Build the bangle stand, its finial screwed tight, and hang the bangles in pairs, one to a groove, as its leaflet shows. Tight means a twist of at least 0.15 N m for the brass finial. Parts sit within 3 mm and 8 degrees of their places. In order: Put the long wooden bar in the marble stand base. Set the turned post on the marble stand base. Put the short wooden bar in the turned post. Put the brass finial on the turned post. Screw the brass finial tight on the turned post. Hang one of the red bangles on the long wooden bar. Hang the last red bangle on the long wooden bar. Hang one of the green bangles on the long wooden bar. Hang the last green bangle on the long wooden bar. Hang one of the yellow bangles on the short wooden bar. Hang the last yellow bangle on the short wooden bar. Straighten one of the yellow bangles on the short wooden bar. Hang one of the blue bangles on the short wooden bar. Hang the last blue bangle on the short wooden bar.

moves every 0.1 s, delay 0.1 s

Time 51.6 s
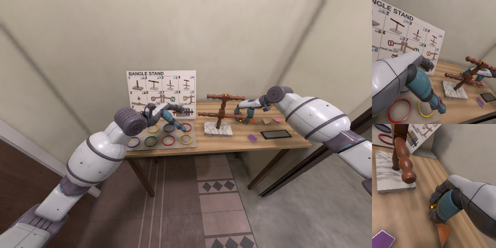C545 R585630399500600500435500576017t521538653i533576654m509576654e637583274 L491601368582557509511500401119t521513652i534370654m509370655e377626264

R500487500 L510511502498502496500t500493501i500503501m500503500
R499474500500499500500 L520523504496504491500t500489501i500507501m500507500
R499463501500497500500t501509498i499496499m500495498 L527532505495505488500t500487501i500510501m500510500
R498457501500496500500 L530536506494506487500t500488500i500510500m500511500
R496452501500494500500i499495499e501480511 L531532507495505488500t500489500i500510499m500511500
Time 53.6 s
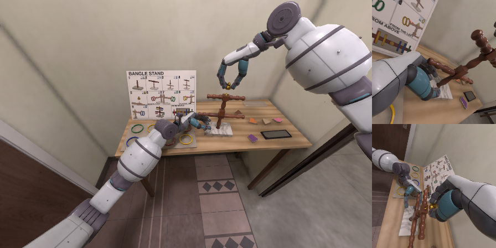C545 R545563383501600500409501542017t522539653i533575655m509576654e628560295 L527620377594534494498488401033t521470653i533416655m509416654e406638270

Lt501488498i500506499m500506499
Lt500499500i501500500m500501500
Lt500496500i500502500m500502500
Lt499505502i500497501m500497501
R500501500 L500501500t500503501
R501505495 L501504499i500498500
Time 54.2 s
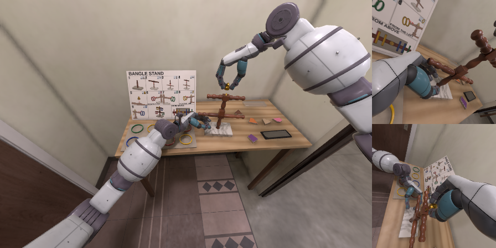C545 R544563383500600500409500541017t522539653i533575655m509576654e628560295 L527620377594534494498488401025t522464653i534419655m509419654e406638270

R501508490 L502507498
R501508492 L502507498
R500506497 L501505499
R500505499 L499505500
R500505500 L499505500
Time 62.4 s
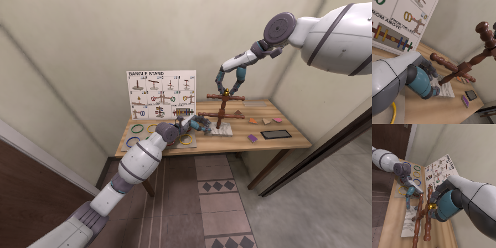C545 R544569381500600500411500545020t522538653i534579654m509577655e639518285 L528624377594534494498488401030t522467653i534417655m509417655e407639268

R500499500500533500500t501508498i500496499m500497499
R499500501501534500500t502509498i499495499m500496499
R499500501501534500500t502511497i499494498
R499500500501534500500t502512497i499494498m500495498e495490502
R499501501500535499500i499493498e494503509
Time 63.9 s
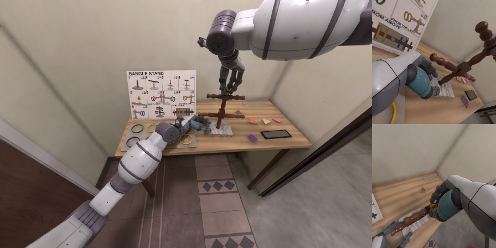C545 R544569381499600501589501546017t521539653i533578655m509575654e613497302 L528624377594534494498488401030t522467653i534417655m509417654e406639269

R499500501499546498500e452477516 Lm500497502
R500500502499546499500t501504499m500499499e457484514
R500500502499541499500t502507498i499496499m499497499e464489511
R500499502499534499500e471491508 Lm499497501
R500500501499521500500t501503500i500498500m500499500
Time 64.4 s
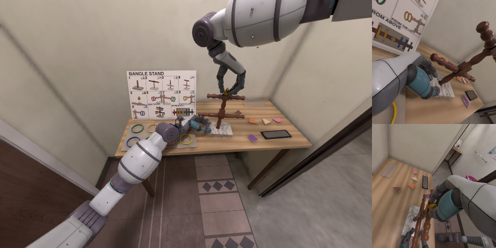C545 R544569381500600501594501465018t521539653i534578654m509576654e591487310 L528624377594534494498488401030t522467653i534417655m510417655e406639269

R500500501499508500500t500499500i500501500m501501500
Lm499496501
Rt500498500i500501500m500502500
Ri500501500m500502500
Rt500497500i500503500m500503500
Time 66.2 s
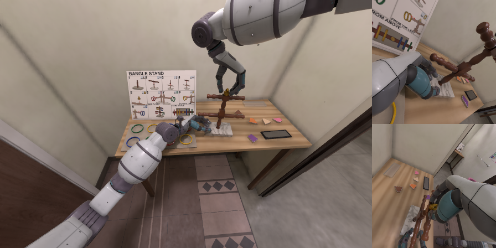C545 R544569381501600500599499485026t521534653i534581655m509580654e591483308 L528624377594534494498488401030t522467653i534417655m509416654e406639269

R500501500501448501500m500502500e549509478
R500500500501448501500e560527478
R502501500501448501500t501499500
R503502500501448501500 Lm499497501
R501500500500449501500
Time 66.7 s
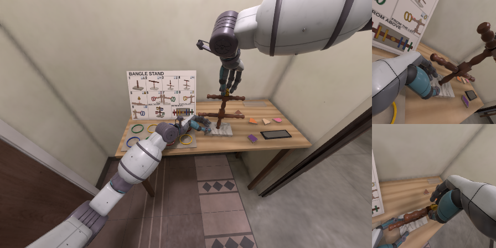C545 R544569381501600499569500573028t521534653i534582655m509582654e616488296 L527624377594534494498488401030t522467653i534417655m509417655e406639269

R501500500500452502500e542521470
R501500501500455502500
R502500502501459502500e528519478 Lm499497501
R501501502500463503500
R501501502500465503500
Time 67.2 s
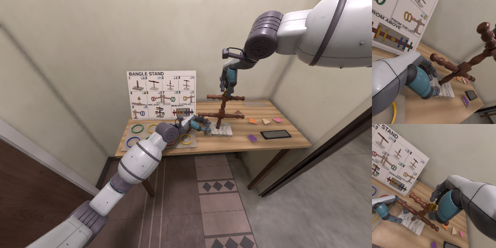C545 R544569381502600500488500599029t522533653i534582655m509582654e635499282 L527625377594534494498488401030t522467653i534417655m509417655e406639269

R501501502500466502500e511518494
R501500502500467502500
R500500502499467501500e506532505
R501501502499466501500t500503500i500497500m500497500 Lm499497501
R501502502499465501500t500504500i500495500m500496500
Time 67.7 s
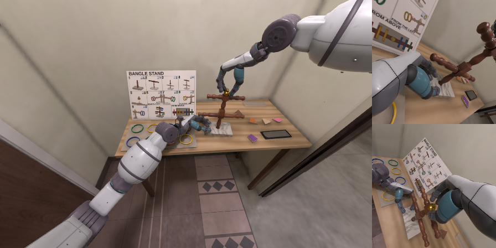C544 R544568381501600501431501572029t522533653i534582655m509582654e641510281 L527624377594534494498488401030t522467653i534417655m509416655e406639269

R500501502499472502500t500504500
R499501501499486501500t500504500i500496500m500496500
R500501501499504500500t500501500i499499500m499500500
R500500500499521500500t500507498i499496499m500498499e506486489 Lm499496501
R501500500500530500500t501511497i499494498m500496498
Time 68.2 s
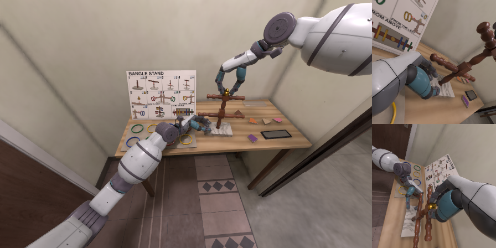C545 R544569381501600500410500545020t522537653i534578655m509577654e639518285 L528624377594534494498488401030t522467653i534417655m509417654e406639268

R500500500501533500500t501512497
R499500501501534500500t502513496i499492497m499495498e501478491
R499500501501534500500
R499500501501534500500t503514496i498491497m499494498e496489501
R499500501500535500500e495506509 Lm499497501
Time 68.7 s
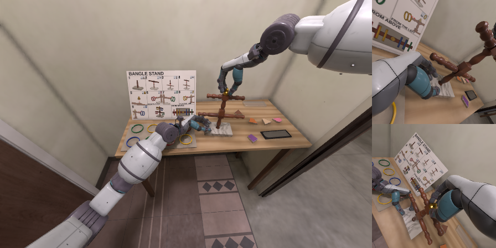C545 R544569381500600500452500588016t521540652i534577654m509577653e640507280 L528624377594534494498488401030t522467653i534417655m509416654e406639269

R499500501500539500500m500494498e489506516
R499500502501543499500
R498500501501545498500
R498500501500546498500e467484529
R499500502500546499500t502513497i499492498m500495499e461483531
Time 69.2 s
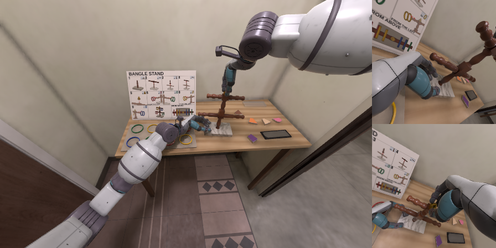C545 R544569381499600500524500597016t522540652i533577654m508576653e633507288 L528624377594534494498488401030t522467653i534417655m509416654e406639269

R499500502500546498500t502512497e457479530
R499500502500546498500m500496499
R499500502499547498500t502511497i499493498e454483527 Lm499497502
R499501502499547498500t501509497i499494498m500497498e449473523 Lm499498502
R499500502499546498500t501508498m500498499e450469517
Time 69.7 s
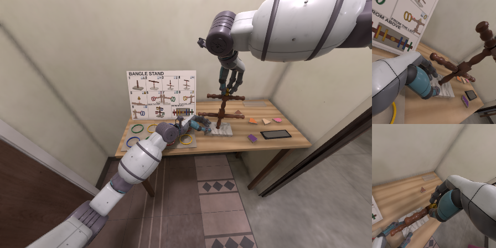C545 R544569381498600501590501544016t522540653i534576654m509576654e613498303 L528624377594534494498488401030t522467653i534417655m509416654e406639269

R499500501499546499500t501507498i499495499e451472514
R500500501499546499500t502508498e457482513
R500500502499541499500e462487511 Lm499497501
R500500503499533499500t501506499i499496499
R500500502499519499500t500502500i500499500m500499500
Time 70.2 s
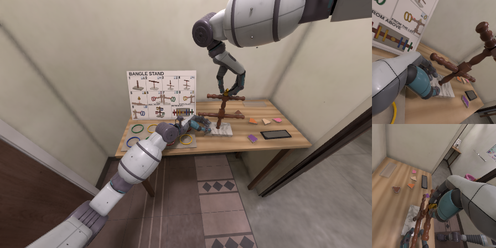C545 R544569381500600501593501463016t521539653i534576655m509576653e590486310 L527624377594534494498488401030t522467653i534417655m509417655e406639269

Rt500499500i500501500m500501500
hold
Rt500499500i500501500m500501500
Ri500501500m500501500 Lm499497501
Rt500497500i500503500m500503500
Ri500504500m500504500
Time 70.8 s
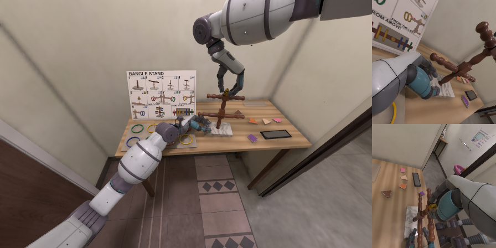C545 R544569381500600500585500448020t521537653i534578655m509578654e587487312 L527624377594534494498488401030t522467653i534417655m509417655e406639269

Ri500503500m500503500
Rm500501500
Ri500501500
Rt501499500m500501500
hold
Rm500501501 Lm499496500
hold
R500500500500498500500e500496498
R500500500500485500500e505492494 Lm499497501
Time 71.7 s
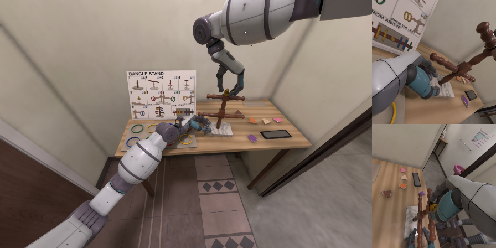C545 R544569381500600500585500448028t521534653i534582655m509582655e587487312 L528624377594534494498488401030t522467653i534417655m509416654e406639269

R500500501500471500500m500501500
R500500500500459500500e520488485 Lm499497502
R500500500500452501500e527486480
R501501500500449501500
R501501500501448501500e548509478
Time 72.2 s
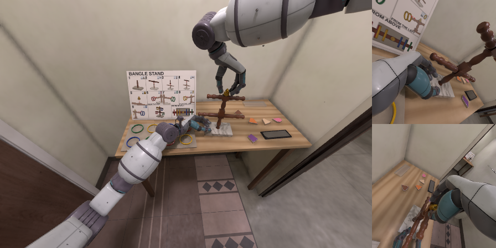C545 R544569381500600499600500504028t521534653i534582655m509583655e595482306 L528624377594534494498488401030t522467653i534417655m509416654e406639269

R501501500501448501500e558525477
R502501500501449501500e559529474 Lm499498501
R502501500500449501500
R501500500500449501500e550521467
R501501500501451502500
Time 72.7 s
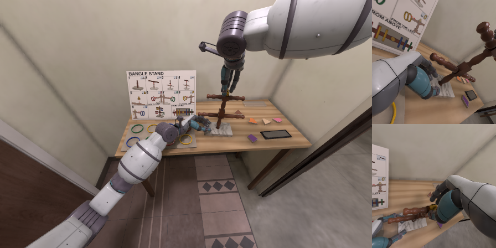C545 R544569381501600499553500584028t521534653i534582655m509583655e621491293 L527624377594534494498488401030t522467653i534417655m509417654e406639269

R501501501501454502500e536520472
R502501502500458502500
R501500502500462502500
R501500502500465502500e516518489
R501500501500466502500
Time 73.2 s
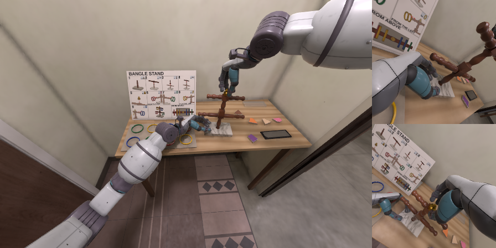C545 R544569381502600500473501596028t521534653i534582655m509583655e637501281 L527624377594534494498488401030t522467653i534417655m509417655e406639269

R501501501499467502500
R501501502499467502500t500499501i500499500m500499500e505532506
R501501503499466502500t500503501i500495500m500496500
R501502502499465501500t500504500i500494500m500494500
R500501501499474501500t500506500
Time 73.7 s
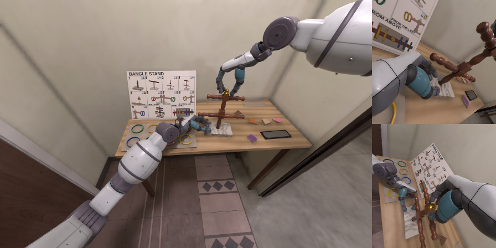C545 R544569381501600501421500562028t521534654i534581655m509582655e641514282 L527625377594534494498488401030t522467653i534417655m509417654e406639269

R499501501499488501500t500506499i499497499m500497499
R500501501499505501500t501511497i499495498m500496498
R500501501499521500500t501511497i499494498e505486490
R501500500500531500500t501506498i499496499m500498499
R500500500500534500500t501506499i499495499m500498499
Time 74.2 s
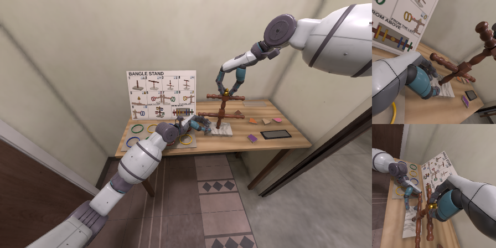C545 R544569381500600500416500554016t521540653i534577654m509576654e640516283 L527624377594534494498488401030t522467653i534417655m509417654e406639269

R499500501500534500500t502507498i499494498m500497499
R499500501501534500500t502508498
R499500501501534499500e496490502
R499500500501535499500t502507498i499496499e494505510
R499501501501539499500m500498499
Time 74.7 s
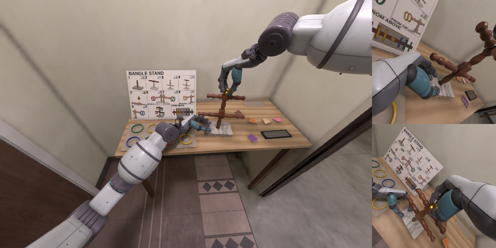C545 R544569381500600500464500593017t521539653i534576654m509576654e640508280 L527624377594534494498488401030t522467653i534417655m509417655e406639269

R500501502500543499500 Lm500497501
R499500501500545499500i499495499
R498500501500546499500
R498500502500547498500t502508498e461482531
R499500502500547498500e456479531 Lm499497501
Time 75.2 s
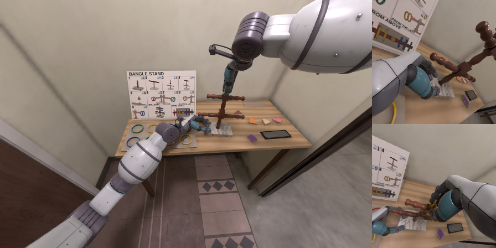C545 R544569381498600500542501591017t521539653i534577655m509576654e630507292 L528625377594534494498488401030t522467653i534417655m510417654e406639269

R499500501500546498500e455484530
R499500501499546498500e455482526
R499500502499546498500e449467520
R499500502499547498500t503507499e447464516
R499499502499547498500e451473514
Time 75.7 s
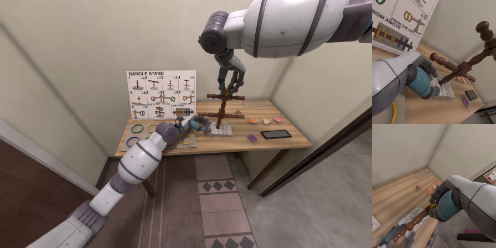C545 R544569381499600501596501527017t521539653i534577655m509576653e607494305 L527624377594534494498488401030t522467653i534417655m509417654e406639269

R500500502499545499500e457483513
R501500502499540499500e466489510 Lm498498501
R500500501499532499500t501504499i499497499m500499500
R500500501499518500500t500501500i500499500
Rt500499500i500501500m500501500
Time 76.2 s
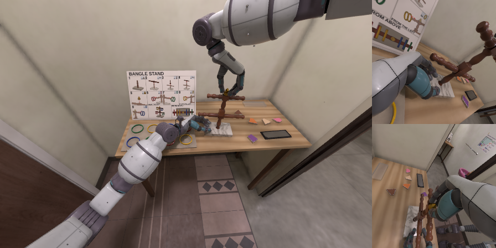C545 R544569381500600501588500452017t521539653i534577655m509576653e588487311 L528624377594534494498488401030t522467653i534417655m509417654e406639269

hold
Rt500499500i500501500m500501500
Ri500501500m500502500 Lm499497501
Rt501497500i500504500m500504500
Rt501496500m500504500
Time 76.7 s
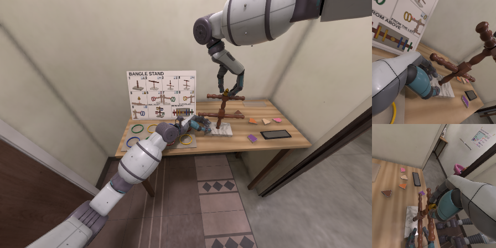C545 R544569381500600500585500448020t521537653i534578655m509578654e588488312 L528624377594534494498488401030t522467653i534417655m509417654e406639269

Lm500497501
Rt500498500
Ri500501500
hold
Rm500501501
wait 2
R500500501500485500500
R500500500500469500500e511489490
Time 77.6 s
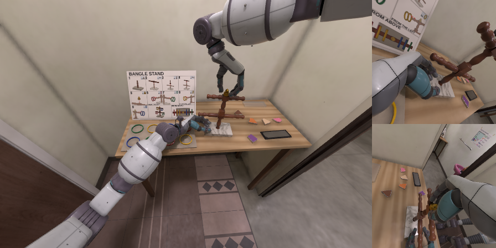C545 R544569381500600500585500448029t522533653i534583655m509582655e588488312 L527625377594534494498488401030t522467653i534417655m509417654e406639269

R500500499500458500500 Lm499497502
R500500500500452500500e526487481
R501501500500449500500
R501501500500448500500e547506477 Lm498497501
R501501500501448501500e555519476
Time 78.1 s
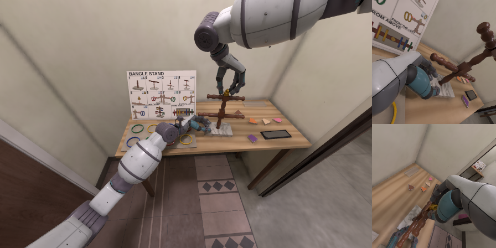C545 R544569381501600499597500523029t522533653i534583655m509582655e599482304 L528624377594534494498488401030t522467653i534417655m509417655e406639269

R502501500501448502500e559530474
R502501500500448502500
R502501500500449501500 Lm499497501
R501500501501451501500e542520469
R501500501501454502500
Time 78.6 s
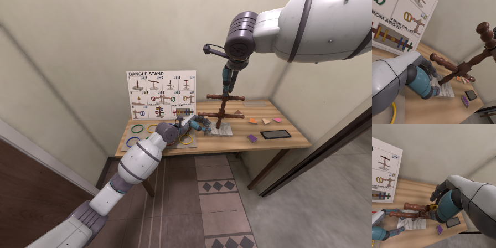C545 R544569381502600499536501593029t522533653i534583655m509582655e626494290 L527624377594534494498488401030t522467653i534417655m509417655e406639269

R501500501500458503500e528518477
R502501501500463503500 Lm500497501
R501500502500465502500
R501501502500466502500
R501501502500466502500
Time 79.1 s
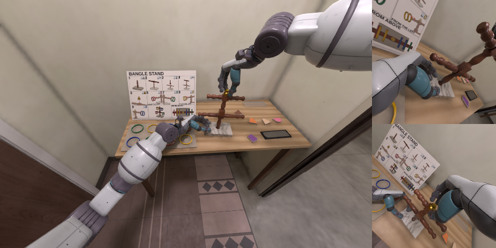C545 R544569381502600500461501592029t522533653i534583655m509582655e639503280 L527624377594534494498488401030t522467653i534417655m509417655e406639269

R501501502500467501500t500501500i500498500m500499500e504530506
R501501502499466501500t500505500i500495500m500496500 Lm499497501
R501502502499465501500t500506500i500494500m500495500
R500501502499473501500t500502500i499498500m500499500
R500501501499488501500t500506499i499496499m500497499
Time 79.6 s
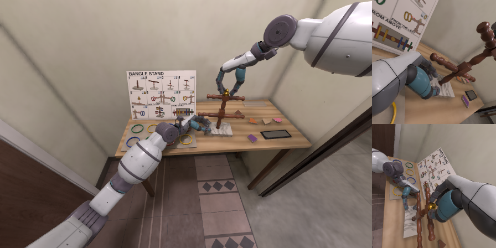C545 R544569381501600501414500551022t522537653i534579655m509579655e640517284 L527624377594534494498488401030t522467653i534417655m509417654e406639269

R500501501499506501500t501510497i499494498m500496498 Lm499497501
R500500500499521500500e506486489
R500500500500530500500t501507498i499495498
R499500500501534500500
R500500501501534500500t502508498i499495499m500497499e501477491
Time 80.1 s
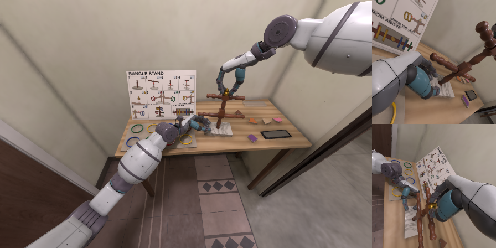C545 R544569381500600500423501564017t521540653i534577655m509577654e641514282 L527624377594534494498488401030t522467653i534417655m509417654e406639269

R500500501501534500500t502509498i499494499
R499500500500534500500t502510498m500496499e496494503
R499500500500536499500i499493498e494509511
R499500501501539499500t502508498i499494498
R499500502501543499500t502506498i499495498m499498499
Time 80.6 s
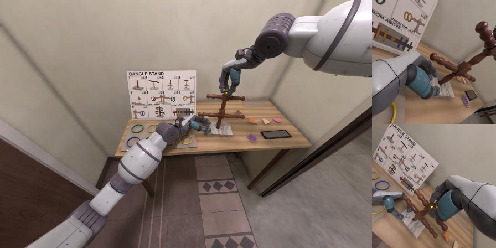C545 R544569381500600499478501597016t521540653i534577655m509576654e640510282 L528624377594534494498488401030t522467653i534417655m509416654e406639269

R499500502500545499500t502505499i499496499
R498500501500546499500t502504499i500497499m500499500 Lm498497501
R498500501500546498500t502505499e461481531
R499500502500546498500t502506499i499496499e455477531
R499500502500546498500i499496499e455483530
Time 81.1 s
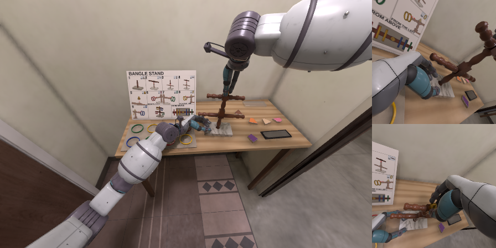C545 R544569381498600500557501582017t521539653i534577655m509576654e626504295 L528624377594534494498488401030t522467653i534417655m509417654e406639269

R499500501499547498500t502505499e452477526
R499501502499547498500i499497499e449469521 Lm500498501
R499500502499546498500t502504499e448470518
R499500502499546498500t502503499e453477515 Lm500498502
R500500502499545499500e457482513
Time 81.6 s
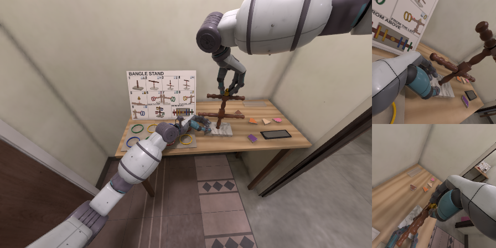C545 R544569381499600501600501509017t521539653i533577655m509576654e602491307 L528624377594534494498488401030t522467653i534417655m509416654e406639269

R500500502499540499500e466488509
R500499501499532499500i500498500
R500500501499518500500t500501500i500499500m500500499 Lm499497501
Rt499500500i500501500m500501500
Rt500499500
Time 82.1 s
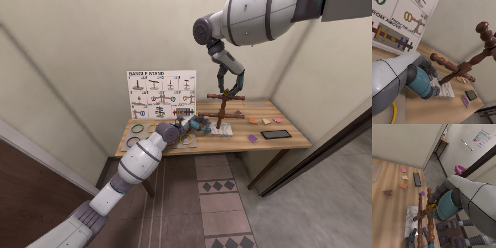C545 R544569381500600501586500448018t522539653i534577655m509577654e588488311 L528624377594534494498488401030t522467653i534417655m509417655e406639269

Rt500499500i500501500m500501500
Rt500498500i500501500m500501500
Rt500496500i500504500m500504500
hold
hold
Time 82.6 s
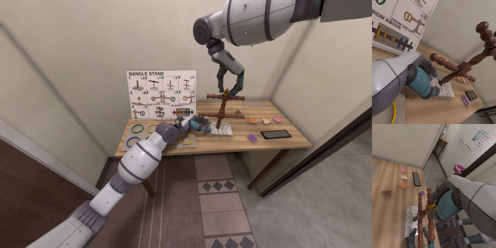C545 R544569381500600500585500448023t521536653i534580655m509579654e588488312 L527624377594534494498488401030t522467653i534417655m509417655e406639269

hold
Rm500501500
hold
Rm500501500 Lm498497500
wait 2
R500500501500485500500
R500500501500469500500e511489490
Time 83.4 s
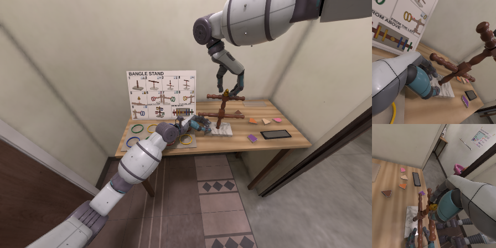C545 R544569381500600500585500448029t521533653i534582655m509582654e588488312 L528624377594534494498488401030t522467653i534417655m509416654e406639269

R501500500500458500500 Lm499497502
R501500499500452500500e527487481
R501500500500449500500 Lm500498501
R500501500500448500500e547507477 Lm500498501
R501501500500448501500
